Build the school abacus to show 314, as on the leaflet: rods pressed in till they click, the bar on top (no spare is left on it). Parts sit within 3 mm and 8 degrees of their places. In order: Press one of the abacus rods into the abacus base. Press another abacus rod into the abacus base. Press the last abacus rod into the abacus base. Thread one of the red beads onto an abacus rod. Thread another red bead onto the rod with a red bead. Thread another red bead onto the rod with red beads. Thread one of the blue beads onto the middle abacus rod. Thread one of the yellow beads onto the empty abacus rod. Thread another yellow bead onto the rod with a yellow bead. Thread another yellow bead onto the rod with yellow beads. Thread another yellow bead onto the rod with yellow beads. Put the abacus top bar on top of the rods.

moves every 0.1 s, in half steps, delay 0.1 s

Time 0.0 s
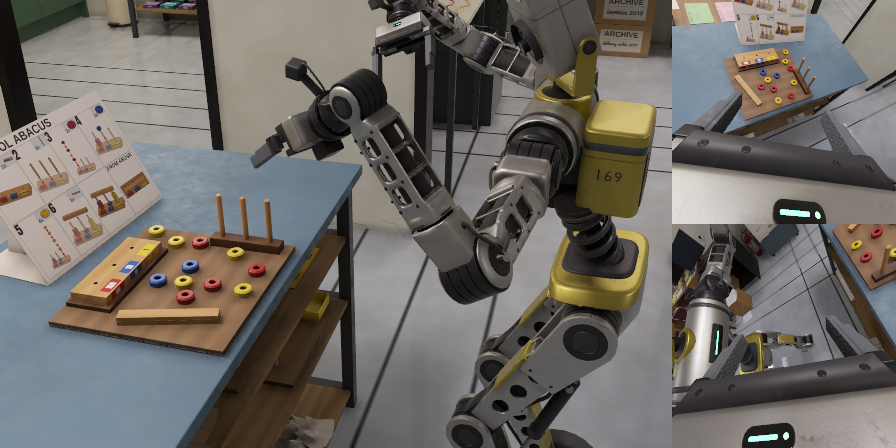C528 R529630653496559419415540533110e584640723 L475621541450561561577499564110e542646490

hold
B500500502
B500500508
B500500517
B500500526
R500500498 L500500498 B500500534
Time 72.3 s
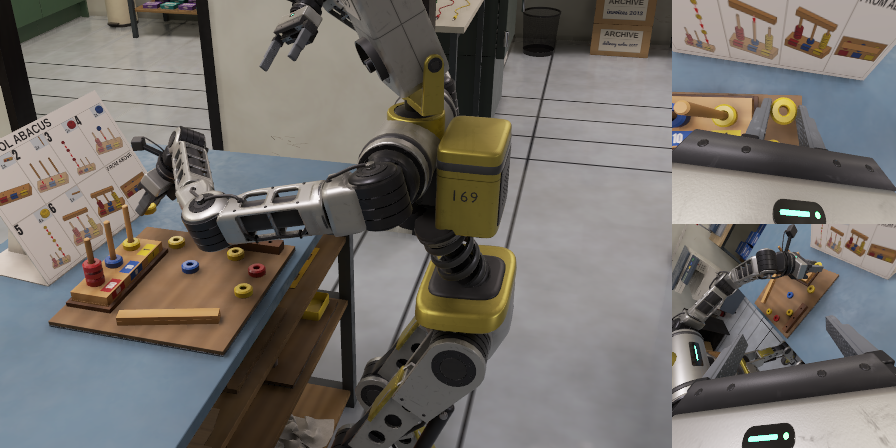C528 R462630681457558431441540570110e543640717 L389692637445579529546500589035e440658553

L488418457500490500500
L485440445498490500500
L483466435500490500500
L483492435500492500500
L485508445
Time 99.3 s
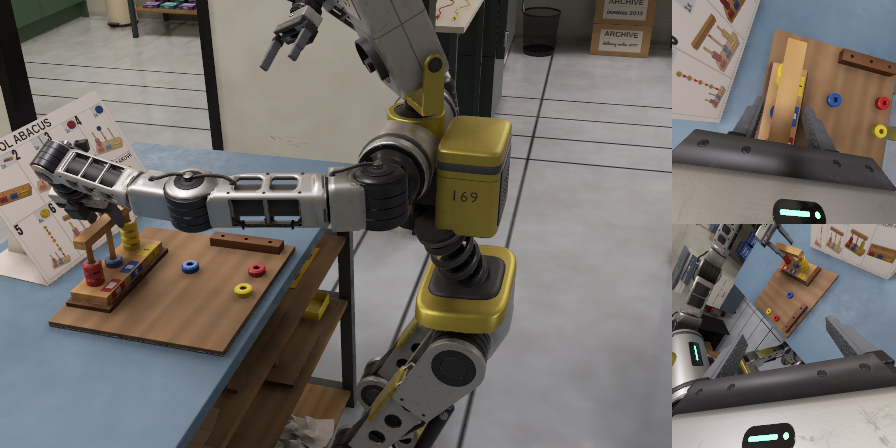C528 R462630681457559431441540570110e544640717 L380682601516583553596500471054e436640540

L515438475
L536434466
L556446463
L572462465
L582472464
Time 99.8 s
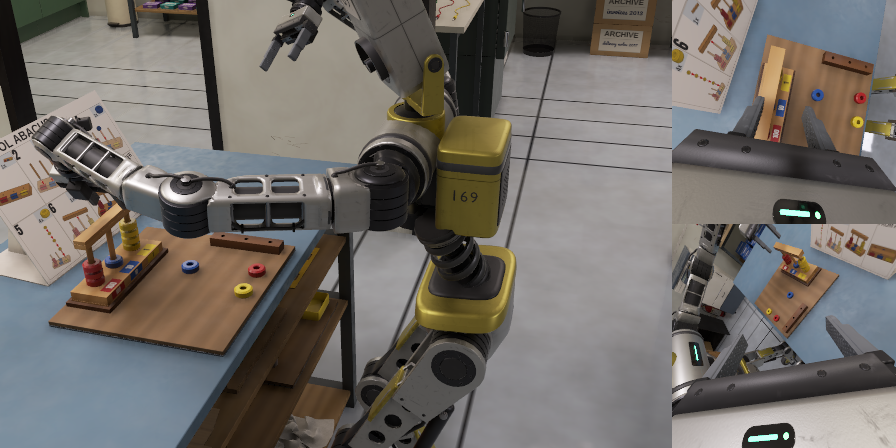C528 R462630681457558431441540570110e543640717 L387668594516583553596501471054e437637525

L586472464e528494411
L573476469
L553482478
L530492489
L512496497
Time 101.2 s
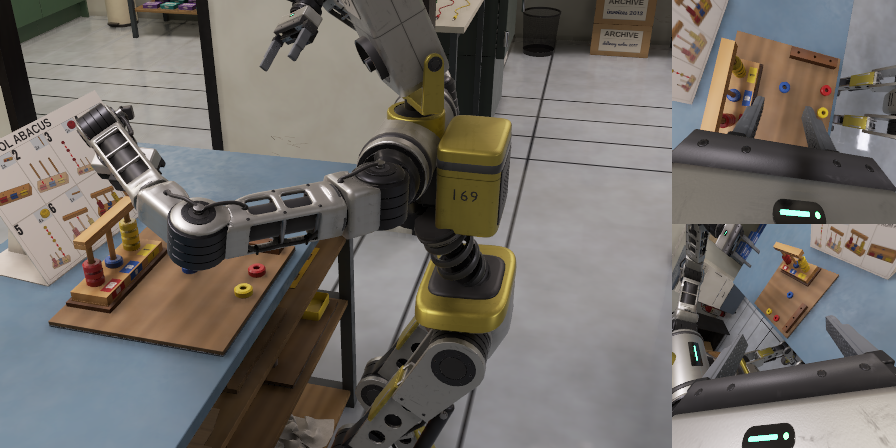C528 R462630681457559431441540570110e544640717 L408660585516583553596500471054e444636503

done
